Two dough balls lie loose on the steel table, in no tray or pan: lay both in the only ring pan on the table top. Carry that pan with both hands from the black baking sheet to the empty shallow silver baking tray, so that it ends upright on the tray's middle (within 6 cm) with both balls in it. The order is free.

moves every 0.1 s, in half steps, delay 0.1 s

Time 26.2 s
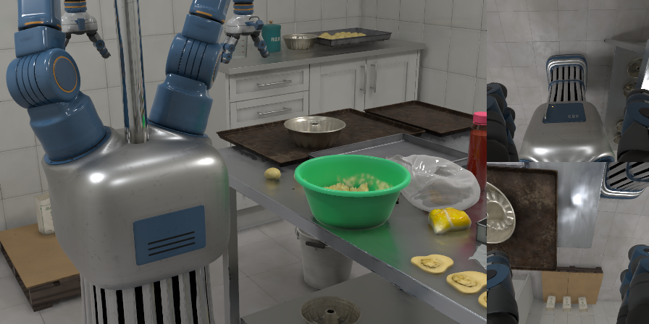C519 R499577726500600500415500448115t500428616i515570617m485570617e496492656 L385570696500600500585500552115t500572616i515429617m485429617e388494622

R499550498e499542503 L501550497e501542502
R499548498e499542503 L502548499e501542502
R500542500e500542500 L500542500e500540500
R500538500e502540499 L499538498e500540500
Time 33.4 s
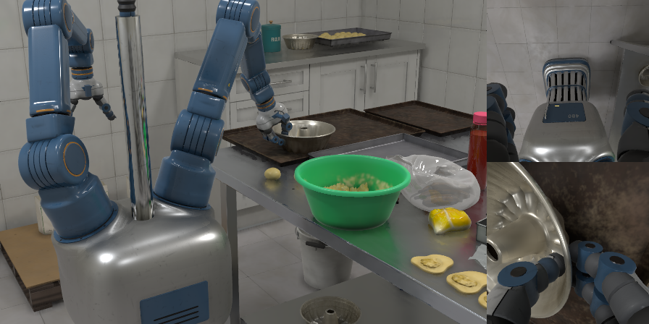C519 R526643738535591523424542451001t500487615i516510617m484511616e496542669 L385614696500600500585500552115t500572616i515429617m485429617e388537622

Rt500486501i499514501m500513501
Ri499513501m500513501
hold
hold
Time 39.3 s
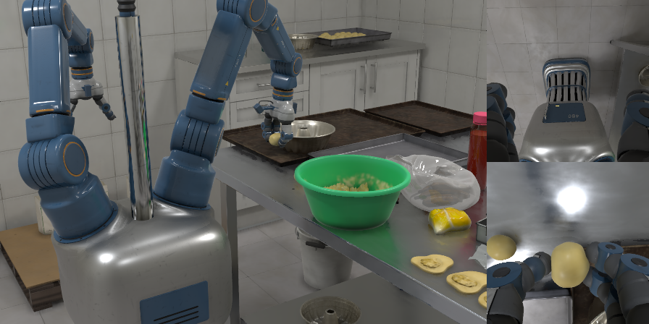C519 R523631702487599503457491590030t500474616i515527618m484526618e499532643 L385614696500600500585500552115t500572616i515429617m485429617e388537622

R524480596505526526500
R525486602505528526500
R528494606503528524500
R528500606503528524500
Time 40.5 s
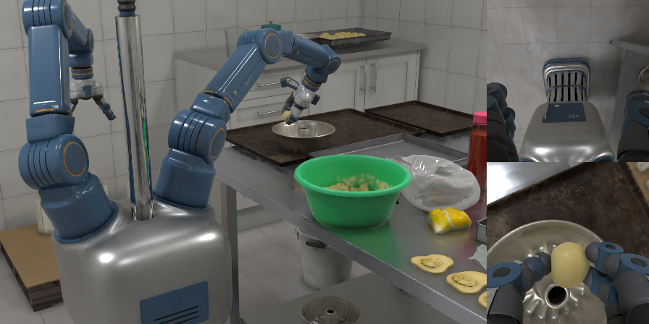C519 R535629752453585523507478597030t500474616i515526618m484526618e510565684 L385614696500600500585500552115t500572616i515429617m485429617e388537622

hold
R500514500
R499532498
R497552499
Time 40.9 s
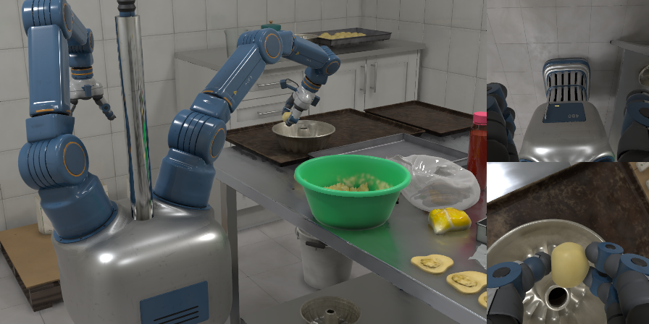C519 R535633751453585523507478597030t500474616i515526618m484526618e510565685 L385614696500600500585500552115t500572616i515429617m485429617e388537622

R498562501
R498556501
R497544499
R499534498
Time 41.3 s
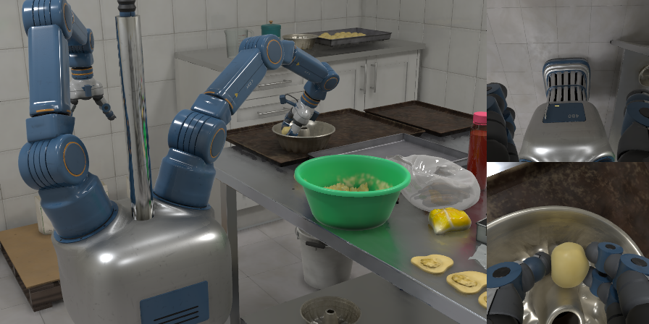C519 R535645752453585523507478597030t500474616i515526618m484526618e511570687 L385614696500600500585500552115t500572616i515429617m485429617e388537622

R499528498
R500516500t500498500i500501500m500502500
Rt500494500i500505500m500505500
Rt500491500i500508500m500508500
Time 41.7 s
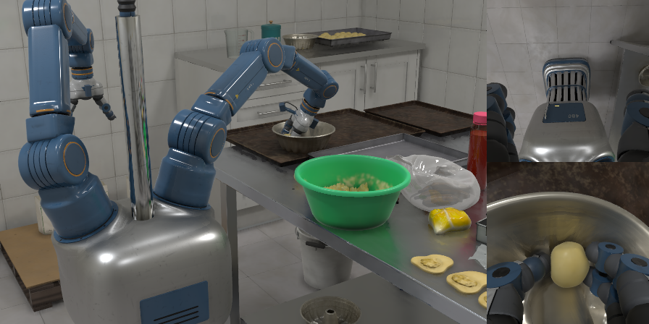C519 R534649752453585523507478597033t500472616i515528618m484527618e511571688 L385614696500600500585500552115t500572616i515429617m485429617e388537622

Rt500491500
Rt500493500
Rt500494500
Rt500495500
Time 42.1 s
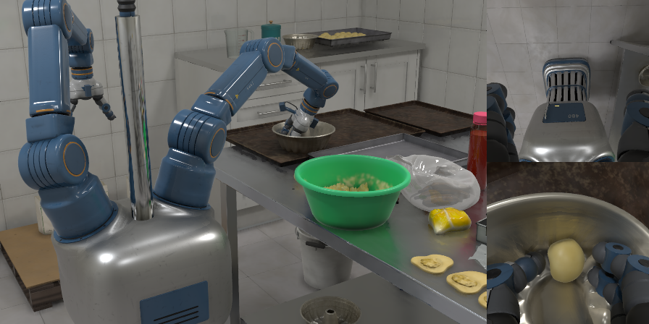C519 R535648752453585523507478597046t500465616i515534618m484533618e511571688 L385614696500600500585500552115t500572616i515429617m485429617e388537622

hold
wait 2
R502480499t500498501
R503456498500502500500
R506430494498506497500t500501501
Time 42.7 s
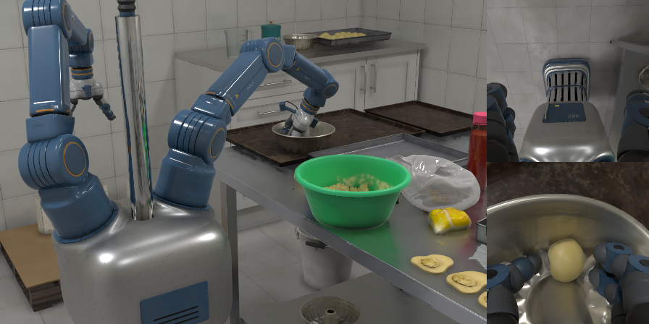C519 R535647752453585522507478597050t500462616i515534618m484534618e511571688 L385614696500600500585500552115t500572616i515429617m485429617e388537622

R506416487494512494500t500499500i500504500m500504500
R505422471490520492500t500498500i500505500m500505500
R502440451487526491500
R502466430486528490500
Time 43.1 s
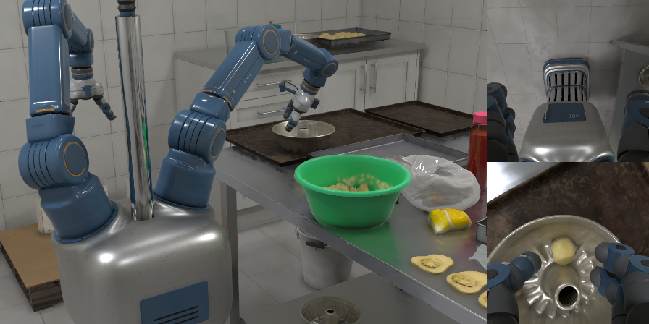C519 R536631748459588523516482597054t500461616i515537618m484537618e508560682 L385614696500600500585500552115t500572616i515429617m485429617e388537622

R503490412484528489500
R504502402484528489500
R504504402485528488500
R503506405485530488500
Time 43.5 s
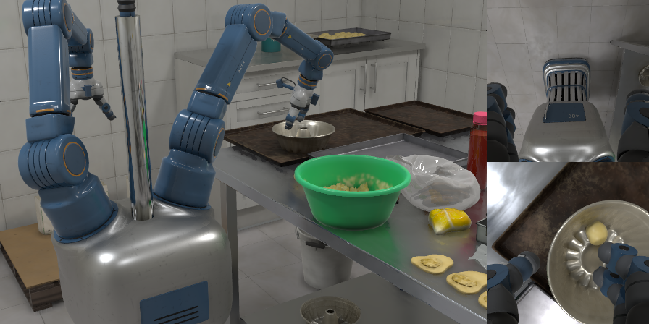C519 R536627730471593521535490593057t500460616i515539618m484539618e502545669 L385614696500600500585500552115t500572616i515429617m485429617e388537622

R503508408484530489500
R503512408484528489500
R503518408485526488500
R503522405485528488500
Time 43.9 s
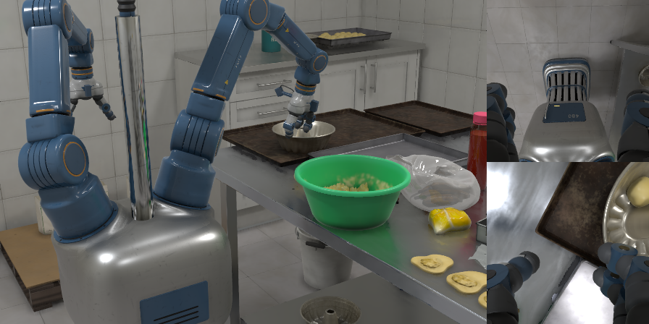C519 R537629710483597515555496583057t500459616i515539618m484539618e500536653 L385614696500600500585500552115t500572616i515429617m485429617e388537622

R503526405484528489500
R504530407484528489500
R503532412485528488500
R501526431487522491500
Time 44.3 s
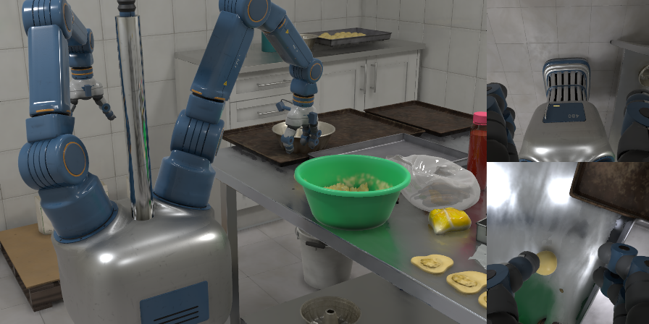C519 R538635689494600507572499570057t500459616i515539618m484539618e501532640 L385614696500600500585500552115t500572616i515429617m485429617e388537622

R502516451491514494500
R501508476495508496500 L500500500
hold
R500500500
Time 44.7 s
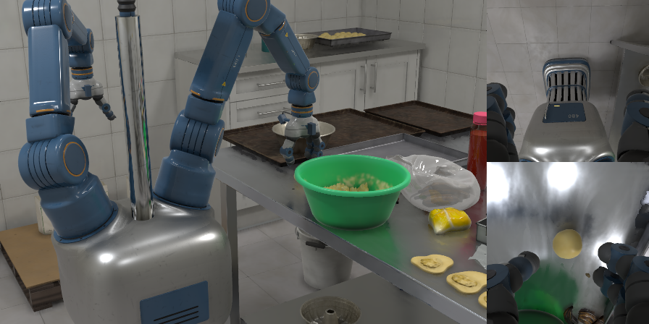C519 R538639677500600501580499560057t500459616i515539618m484539618e500531636 L385614696500600500585500552115t500572616i515429617m485429617e388537622

hold
R500502500
R502516499
R502532499
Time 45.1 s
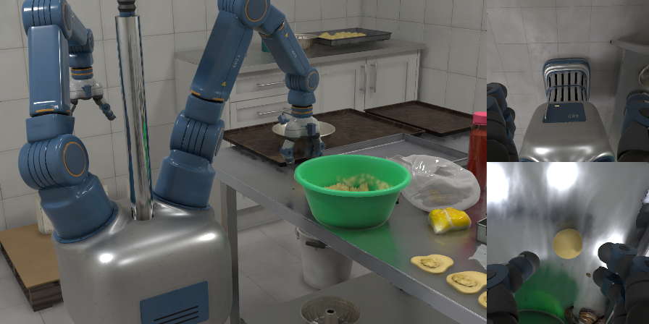C519 R538641677500600500580500560057t500459616i515539618m484539618e500532638 L385614696500600500585500552115t500572616i515429617m485429617e388537622

R500544500
R500548500t500503500i500496500m500496500
R502542499t500505500i500494500m500494500
R501534497t500505500
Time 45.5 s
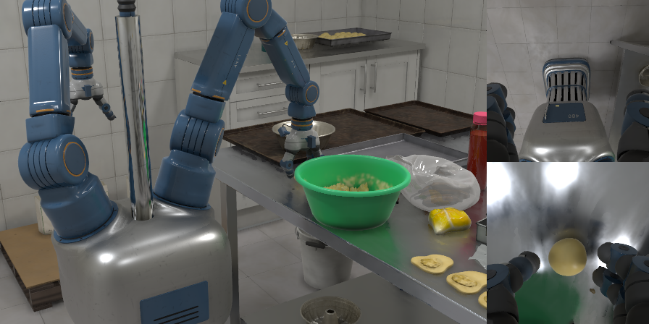C519 R538649677500600500580500561055t500461616i515538618m484538618e501534646 L385614696500600500585500552115t500572616i515429617m485429617e388537622

R501518497t500506500i500494500m500494500
R500504500t500506500i500494500m500494500
Rt500504500i500497500m500498500
Rt500508498i500493498m500493498
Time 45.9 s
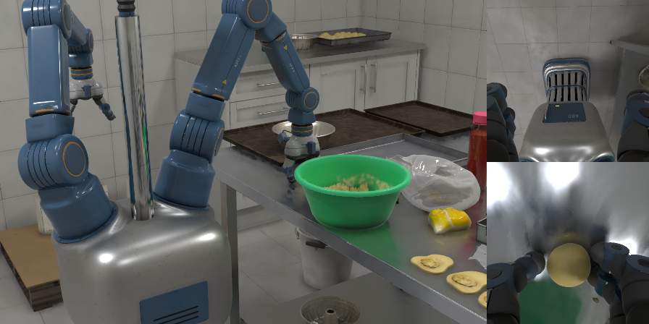C519 R538652677500600500580500560042t500466616i515531618m484531618e502535650 L385614696500600500585500552115t500572616i515429617m485429617e388537622

Rt500515494i500488495m500487495
Rt500515494i500488495m500487495
Rt500507497i500494498m500494498
R500496500t500499501i499500501m500500501
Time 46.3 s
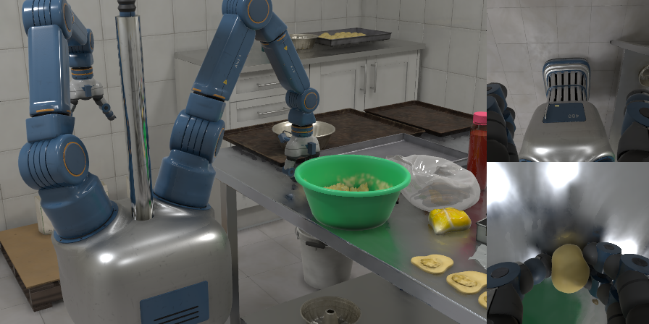C519 R538653677500600500580500561023t500477613i516523615m484523615e502536651 L385614696500600500585500552115t500572616i515429617m485429617e388537622

R500484500t500496503i499502502m501502502
R501470502
R502456506i500501501
R501448509
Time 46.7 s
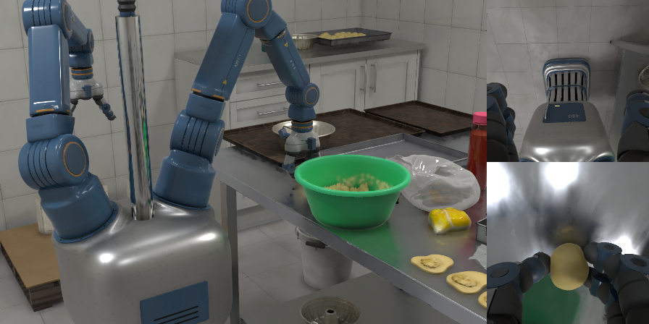C519 R538647678500600500580500561030t500473615i515525617m485525617e501533644 L385614696500600500585500552115t500572616i515429617m485429617e388537622

R500452512
R501464513
R501482509
R501494502
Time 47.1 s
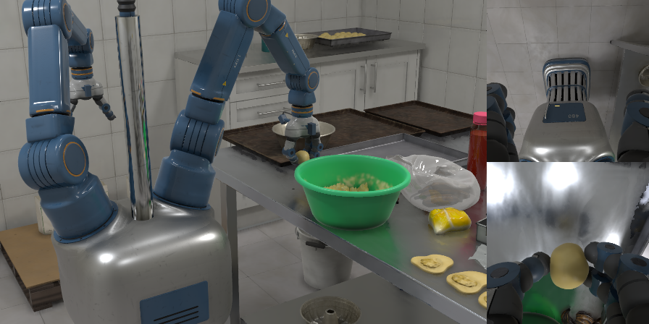C519 R539639680500600500580500560031t500472616i516525617m485525617e500532639 L385614696500600500585500552115t500572616i515429617m485429617e388537622

Rt500499500
hold
R499498503
R502490518503506501500t500501500
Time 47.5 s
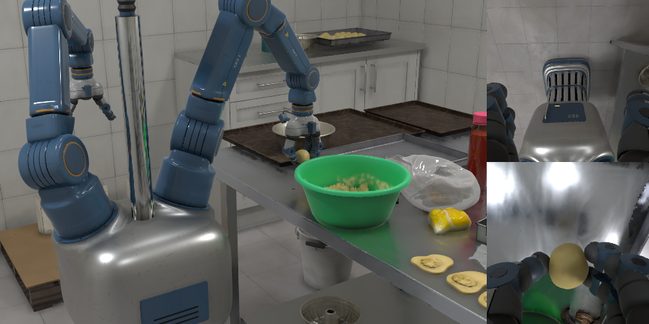C519 R539639680500600500580500560032t500471616i516525617m485525617e500532638 L385614696500600500585500552115t500572616i515429617m485429617e388537622

R505480537508514497500t500501500
R508470564512522497500
R512464585517528496500
R514468588518530495500
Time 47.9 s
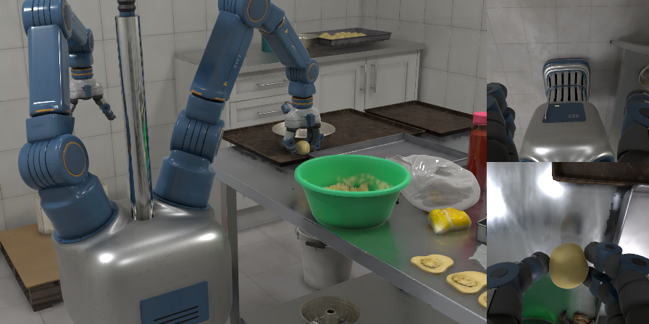C519 R540633694503600509588493547031t500471616i516525617m485525617e500532641 L385614696500600500585500552115t500572616i515429617m485429617e388537622

R513474582517530494500
R511480581517530494500
R511484581518532495500
R512488585518532495500
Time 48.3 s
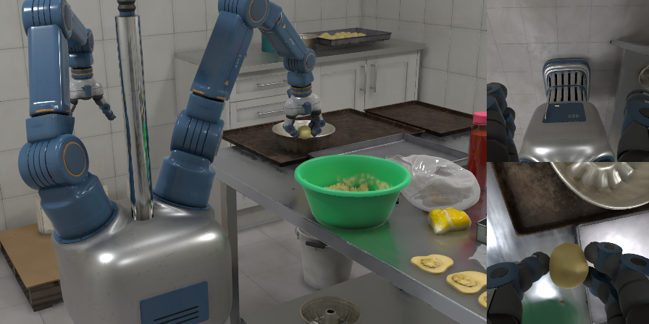C519 R543629710509598519595486527031t500471616i516525617m485525617e500533646 L385614696500600500585500552115t500572616i515429617m485429617e388537622

R512490590520532494500
R512494592520530494500
R512498592517530494500
R513500594517532494500
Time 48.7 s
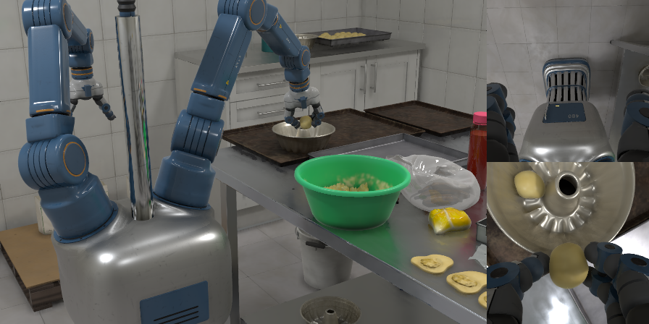C519 R545627730519594529598480501031t500471616i516525617m485525617e499536656 L385614696500600500585500552115t500572616i515429617m485429617e388537622

R514502596520532494500
R515506593520532494500
R512508590517530494500
R510506572514524496500
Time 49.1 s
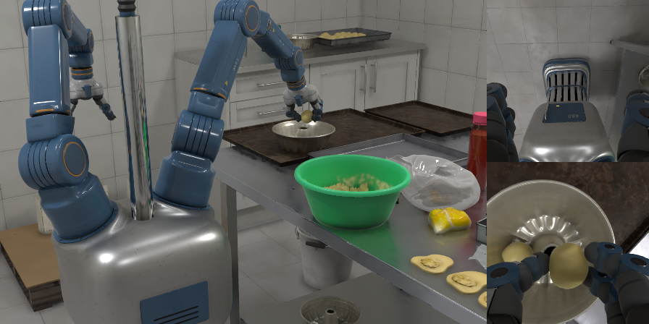C519 R548628751530588536594478474031t500471616i516525617m485525617e495543671 L385614696500600500585500552115t500572616i515429617m485429617e388537622

R506504551512518497500
R505502523
hold
R502498499
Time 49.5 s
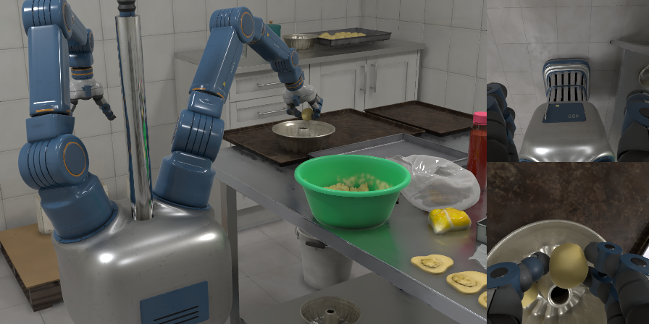C519 R549629760536585538590478463031t500472616i516525617m485525617e492550681 L385614696500600500585500552115t500572616i515429617m485429617e388537622

hold
R500502500
R500514500
R500530500
R502550499
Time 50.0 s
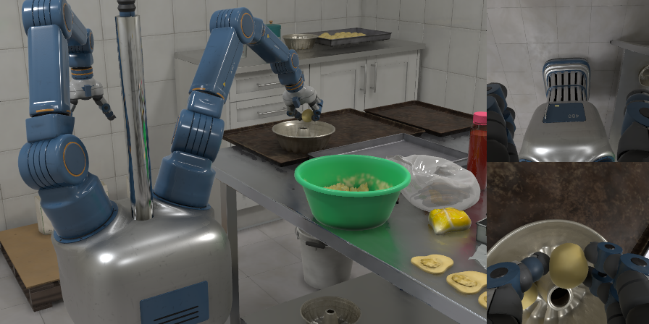C519 R549633760536585538590478463031t500472616i516525617m485525617e492551682 L385614696500600500585500552115t500572616i515429617m485429617e388537622

R503562501
R501556502
R501544502
R498534501
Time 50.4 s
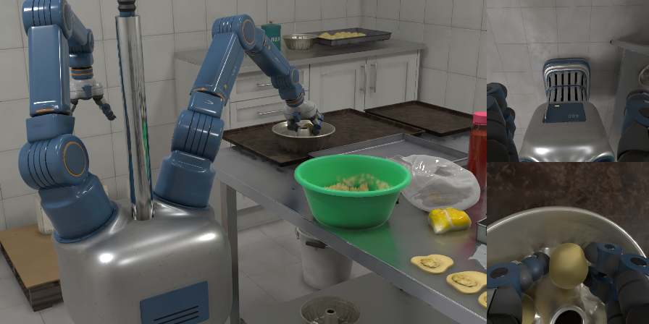C519 R549645761536585538590478463031t500472616i516525617m485525617e493556687 L385614696500600500585500552115t500572616i515429617m485429617e388537622

R500528500m500500501
R500514500t500498500i500502500m500502500
Rt500495500i500506500m500506500
Rt500493500i500508500m500509500
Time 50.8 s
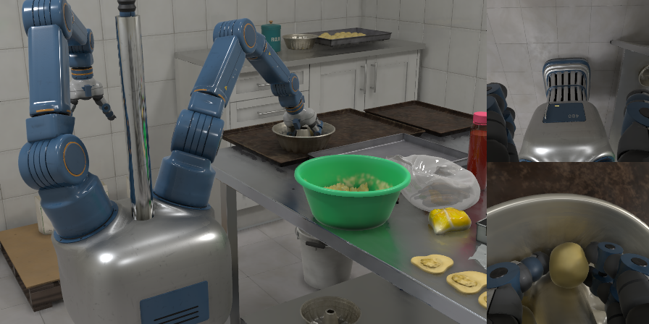C519 R549648761536585538590478463033t500471616i516526617m485526617e493558688 L385614696500600500585500552115t500572616i515429617m485429617e388537622

Ri500507500
hold
hold
hold
Rt500499500
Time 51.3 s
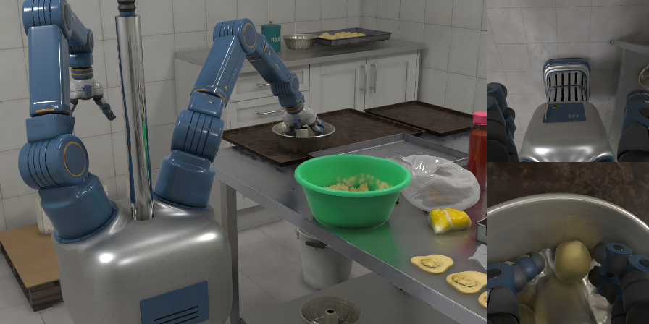C519 R549648761536585538590478463048t500464616i516534617m485534618e493558688 L385614696500600500585500552115t500572616i515429617m485429617e388537622

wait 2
R501480497 L513500501t500495500i500506500m500506500
R500460496 L527500504t500489500i500511500m500511500
R502440492499496503500 L542500506t500488500i500511500m500511500
R507432488500490507500t500503500i500498500m500497500 L556500509t500490499i500510499m500510499
